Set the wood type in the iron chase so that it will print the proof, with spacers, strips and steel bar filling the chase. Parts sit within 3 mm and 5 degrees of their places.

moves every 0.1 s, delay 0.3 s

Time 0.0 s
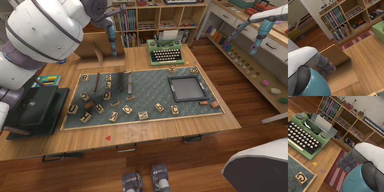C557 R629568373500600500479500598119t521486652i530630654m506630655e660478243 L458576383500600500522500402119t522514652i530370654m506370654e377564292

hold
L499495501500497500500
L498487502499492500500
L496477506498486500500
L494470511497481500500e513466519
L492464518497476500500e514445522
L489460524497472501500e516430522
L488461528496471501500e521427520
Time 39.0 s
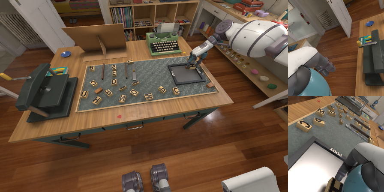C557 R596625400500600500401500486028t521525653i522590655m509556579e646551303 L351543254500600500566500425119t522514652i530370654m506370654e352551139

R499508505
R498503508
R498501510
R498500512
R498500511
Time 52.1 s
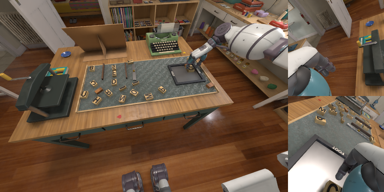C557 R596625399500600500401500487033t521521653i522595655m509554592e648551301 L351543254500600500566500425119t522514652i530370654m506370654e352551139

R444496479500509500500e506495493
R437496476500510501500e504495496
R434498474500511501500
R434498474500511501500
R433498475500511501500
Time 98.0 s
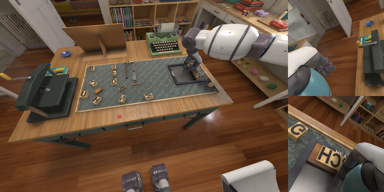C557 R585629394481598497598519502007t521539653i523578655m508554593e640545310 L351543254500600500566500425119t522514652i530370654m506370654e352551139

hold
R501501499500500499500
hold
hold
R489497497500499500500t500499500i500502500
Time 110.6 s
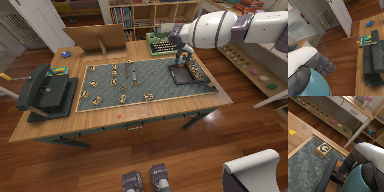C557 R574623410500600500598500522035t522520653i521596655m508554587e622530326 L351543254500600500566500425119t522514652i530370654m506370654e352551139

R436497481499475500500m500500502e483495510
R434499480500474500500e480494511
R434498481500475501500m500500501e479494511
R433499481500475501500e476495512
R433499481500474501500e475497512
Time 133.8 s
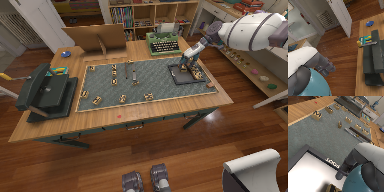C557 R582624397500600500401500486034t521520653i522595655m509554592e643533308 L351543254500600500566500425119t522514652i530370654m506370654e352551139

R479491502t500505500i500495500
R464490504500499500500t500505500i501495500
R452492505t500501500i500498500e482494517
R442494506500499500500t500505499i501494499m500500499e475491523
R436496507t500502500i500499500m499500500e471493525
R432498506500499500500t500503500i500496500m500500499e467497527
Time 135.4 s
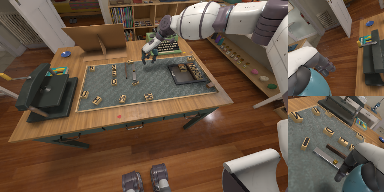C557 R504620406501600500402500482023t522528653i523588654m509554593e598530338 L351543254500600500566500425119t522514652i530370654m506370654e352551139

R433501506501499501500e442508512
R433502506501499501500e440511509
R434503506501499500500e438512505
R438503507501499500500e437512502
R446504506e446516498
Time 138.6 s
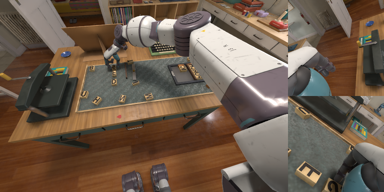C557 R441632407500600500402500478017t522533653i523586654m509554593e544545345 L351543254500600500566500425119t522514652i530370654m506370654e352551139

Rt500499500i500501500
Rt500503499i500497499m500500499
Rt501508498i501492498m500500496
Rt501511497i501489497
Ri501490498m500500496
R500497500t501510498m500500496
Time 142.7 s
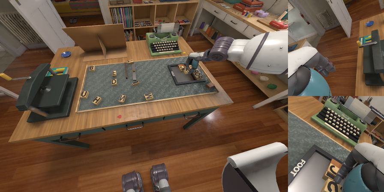C557 R584622386500600500485500599012t522537653i523582654m509555579e663532279 L351543254500600500566500425119t522514652i530370654m506370654e352551139

R496513499500501500500
R499516500
R500516500
R500513500e499508501
R500509499e499506502
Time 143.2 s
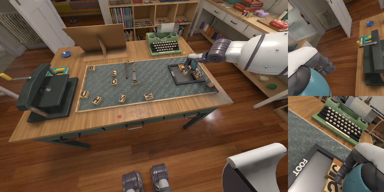C557 R583626386500600500487500599012t522537653i523582654m509555579e662533281 L351543254500600500566500425119t522514652i530370654m506370654e352551139

R501506499e500502500
R500502501e500501500
hold
hold
hold
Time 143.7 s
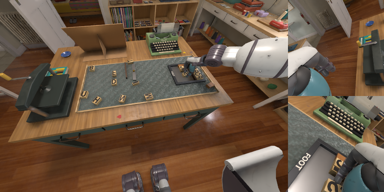C557 R583631386500600500487500599012t522537653i523582654m509555579e662535282 L351543254500600500566500425119t522514652i530370654m506370654e352551139

Rt501507498i501492498
Rt500502499i500497499
Rt500499500i500501500
hold
Rt500499500i500501500
Ri500501500
R500499500t500498500i500502500
R500495500
R500491500t500498500m500500501
R500485500t500498500i500499500m500499507
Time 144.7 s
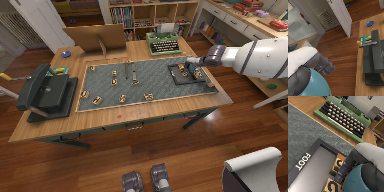C557 R583631386500600500487500599015t521534653i523585655m509555579e662535282 L351543254500600500566500425119t522514652i530370654m506370654e352551139

R500483500t500498500i500499500m500498509
R500487500m500498509
Rm500500503
Rm500500503
Rm500500503
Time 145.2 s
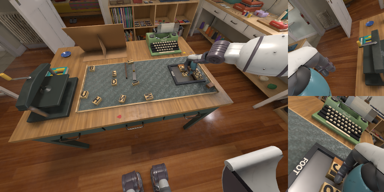C557 R583625386500600500487500599017t521532653i523585655m509553587e663534280 L351543254500600500566500425119t522514652i530370654m506370654e352551139

Rm500500503
R494498498500498500500t500495500i499504500m500501502
R484494496500493500500t500492500i499508500m500501502
R471492493500486500500t501489500i499510500
R458492491500480500500t500490500i499510500e492494515
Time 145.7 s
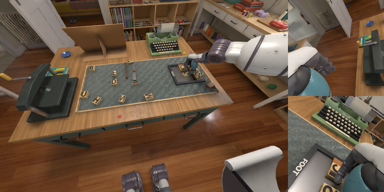C557 R583625386500600500486500599019t521531653i523586655m509553591e663534280 L351543254500600500566500425119t522514652i530370654m506370654e352551139

R446495488500475500500e487492523
R438496486500471500500i500503500e483489529
R434499483499469500500
R432497484499468501500
R431499483499468501500e469489541
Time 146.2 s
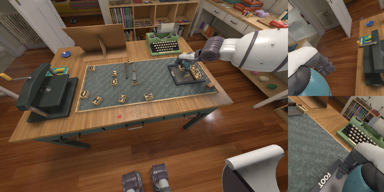C557 R560622381501600501451500587038t521518653i521598655m509554593e658531289 L351543254500600500566500425119t522514652i530370654m506370654e352551139

R431499484500468501500e464488543
R431499484500468501500
R431499484499468501500
R431499484499468501500e454503542
R431499484499467501500e449507542
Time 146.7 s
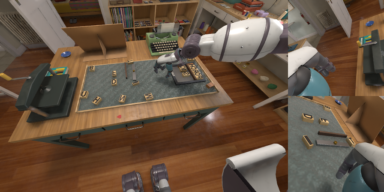C557 R526620373501600501412500548038t521518653i522598655m509554593e642526309 L351543254500600500566500425119t522514652i530370654m506370654e352551139

R431500484499467500500e446512540
R431501484499468500500e441518538
R431500485500468501500e437519535
R431501484500468501500e432520532
R431501484500468501500e429520528
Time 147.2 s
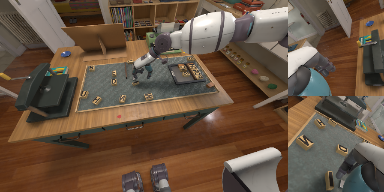C557 R491620365501600500400501493038t521518653i522598655m509554593e616530330 L351543254500600500566500425119t522514652i530370654m506370654e352551139

R431500484500468500500e423519524
R432501484500468500500e419518519
R432501484500469500500e413516514
R432502484500469500500e410514507
R431502484500468500500e404513500
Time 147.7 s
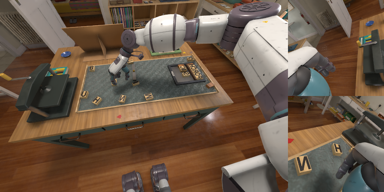C557 R456621357500600500420500440038t521518653i522598655m509554593e578540344 L351543254500600500566500425119t522514652i530370654m506370654e352551139

R432501484501469500500e405514492
R434502484501470500500e406525483
R438502486501472500500e407528475
R443504487501474499500
R450504489502477499500
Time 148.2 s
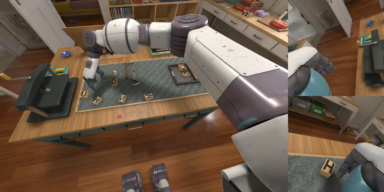C557 R422621349499600499463499407038t521518653i522598655m509554593e531549343 L351543254500600500566500425119t522514652i530370654m506370654e352551139

R461506491503482499500
R474507494502488499500
R488504499502494500500
hold
hold
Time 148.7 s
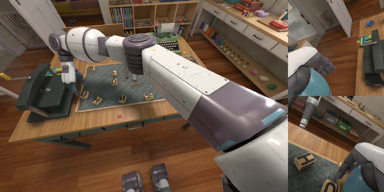C557 R399624343500600498500498400038t521518653i522598655m509554593e494554327 L351543254500600500566500425119t522514652i530370654m506370654e352551140

hold
hold
hold
R507506496
R512511492
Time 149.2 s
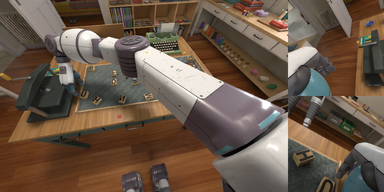C557 R398624343500600500501500400038t521518653i522598655m509554593e492554326 L351543254500600500566500425119t522514652i530370654m506370654e352551139

R511514494
R504513498e502505501
R499513499e496503497
R498512499
hold
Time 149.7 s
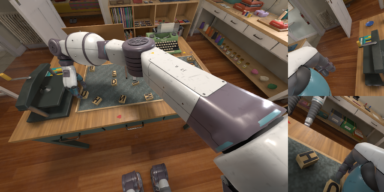C557 R401629341500600500501500400038t521518653i522598655m509554593e497557328 L351543254500600500566500425119t522514652i530370654m506370654e352551139

hold
hold
hold
hold
Rt501504500i500497500
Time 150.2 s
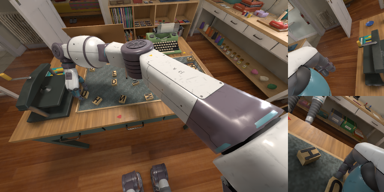C557 R401632341500600500501500400038t521518653i522598655m509554593e496558328 L351543254500600500566500425119t522514652i530370654m506370654e352551139

Rt500506500i500495500
Ri500495500
Rt500504500i500495500
R500501500t500503500i500495500
Rt500503500i500495500
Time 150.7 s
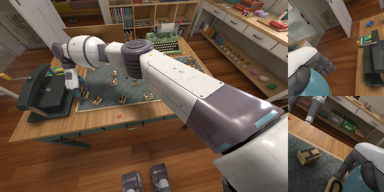C557 R401632341500600500501500400031t521522653i522594655m509554593e496558328 L351543254500600500566500425119t522514652i530370654m506370654e352551139

Rt500501500i500498500
Rt501505499i501494499m500500498
Rt501510499i501490498m500499496
Rt501511498i501489498
R500498500t501512498i502488498m500500496
R500495500m500500496
R500488500m500500496
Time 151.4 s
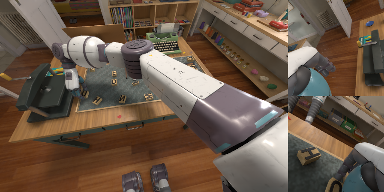C557 R401632341500600500501500400027t521525653i522590654m509554590e496558328 L351543254500600500566500425119t522514652i530370654m506370654e352551139

R500480500i501488498m500500496
R506477501500501499500
R515480503500503499500m500500496
R529486506500506500500e540491523
R542489509499510500500
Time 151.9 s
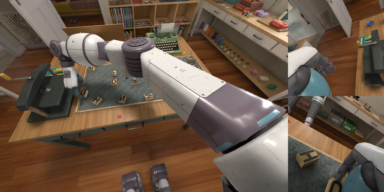C557 R401626341500600500501500400027t521525653i522590654m509554584e498555329 L351543254500600500566500425119t522514652i530370654m506370654e352551139

R555492512499512500500m500501498
R563494513499514501500e580500525
R567497514499515501500e584499520
R569498514498516500500m500501499e584499513
R569499514498515500500e581500507
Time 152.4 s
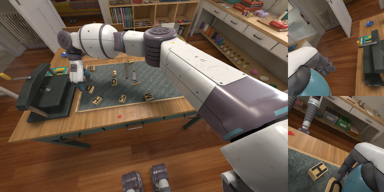C557 R420620345500600501487501401027t521525653i522590654m509554580e528552341 L351543254500600500566500425119t522514652i530370654m506370654e352551139

R569499514499515500500e580499501
R568499514499515500500e578499496
R568499514499516500500e576498491
R568499513499516500500e573497487
R568499513499515500500e572495482
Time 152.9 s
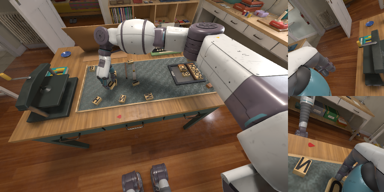C557 R454619352500600501461501408027t521525653i522590654m509556579e569551344 L351543254500600500566500425119t522514652i530370654m506370654e352551139

R568500513499515500500e567497479
R567500514499515499500e564497475
R567500514499515499500e561496472
R567500514499515500500e557496470
R568501513499515500500e557495466
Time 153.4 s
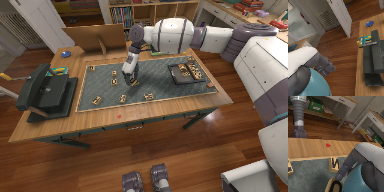C557 R489618358500600501437500422027t521525653i522590654m509556579e605549334 L351543254500600500566500425119t522514652i530370654m506370654e352551139

R567501513500515500500e552495465
R567500514500515499500e548493464
R567501514500515499500e543495464
R567501514500515500500e540494463
R567502514500515500500e536493464
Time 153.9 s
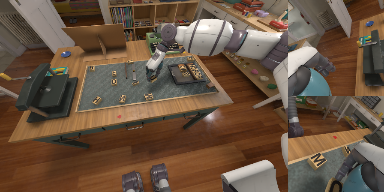C557 R523619365500600500419500442027t521525653i522590654m509556579e633547317 L351543254500600500566500425119t522514652i530370654m506370654e352551139

R567502514500515499500
R567502514500515499500
R563502513500514500500
R558504511500513500500e519495474
R548505510500511499500
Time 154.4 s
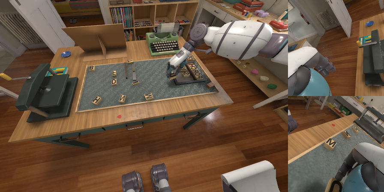C557 R558619372500600500406500465027t521525653i522590654m509556579e651544298 L351543254500600500566500425119t522514652i530370654m506370654e352551139

R536506508500508499500
R522507504500505499500
R510503502
hold
hold
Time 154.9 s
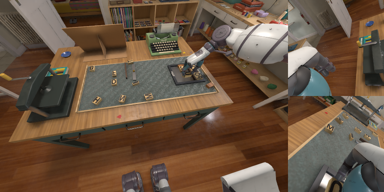C557 R582622376500600500401500484027t521525653i522590654m509556579e658544289 L351543254500600500566500425119t522514652i530370654m506370654e352551139

hold
R501504500500501500500
R503508500
R503514500500501500500
R500516500
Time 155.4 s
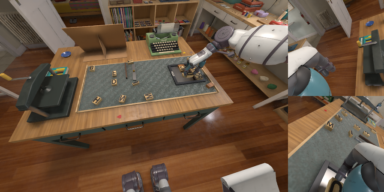C557 R584622377500600500401500485027t521525653i522590654m509556579e658544288 L351543254500600500566500425119t522514652i530370654m506370654e352551139

R499516500
R499512502
R500507506
R499504509
R498502511
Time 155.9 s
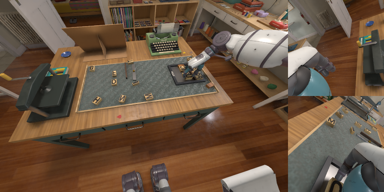C557 R585629377500600500401500486027t521525653i522590654m509556579e657546289 L351543254500600500566500425119t522514652i530370654m506370654e352551139

R497501511
R498500511e495499507
R499500509e495498508
R499500507
R499501504
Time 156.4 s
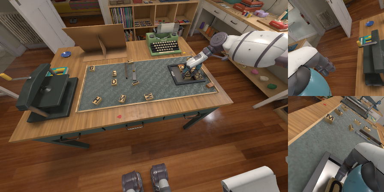C557 R584631381500600500401500486027t521525653i522590654m509556579e654547293 L351543254500600500566500425119t522514652i530370654m506370654e352551139

R500501502
hold
hold
hold
Rt501506499i501494499
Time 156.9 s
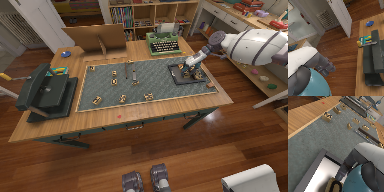C557 R584631384500600500401500486027t521525653i522590654m509556579e653546295 L351543254500600500566500425119t522514652i530370654m506370654e352551139

Rt500501500i500499500
Rt500499500i500501500
hold
Rt500499500i500501500
Rt500499500i500501500
Rt500498500i500502500
hold
Rm500499502
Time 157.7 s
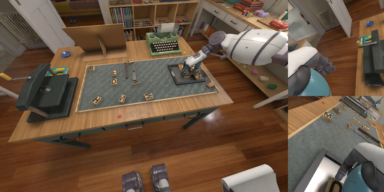C557 R584631384500600500401500486033t521522653i522594655m509556579e653546295 L351543254500600500566500425119t522514652i530370654m506370654e352551139

Ri500501500m500499507
R500498500m500500507
R500494500m500500508
R500488500m500500507
R500483500m500500506
R495481497
R487483491500499501500
